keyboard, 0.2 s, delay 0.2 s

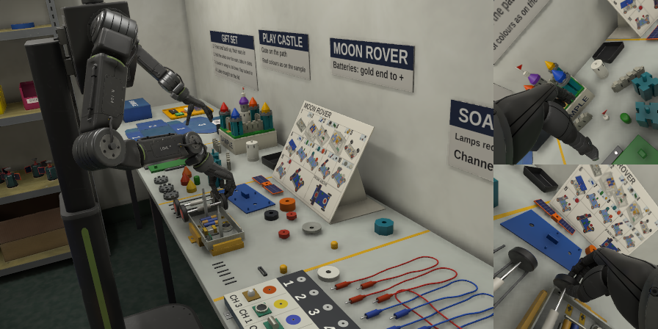R -129 578 1307, -4 100 -2, 94 5 34, 10, tips 12 28 104, 20 50 105, 5 51 105, -8 36 47, -18 35 43. L -244 489 1876, 0 100 0, -98 0 -21, 81, tips 13 10 103, 18 -89 104, 3 -90 105, -11 -90 102, -24 -88 86. Base. Camera 1451, -3 35 94, 100 9 0

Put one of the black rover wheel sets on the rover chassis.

R> f4 x10
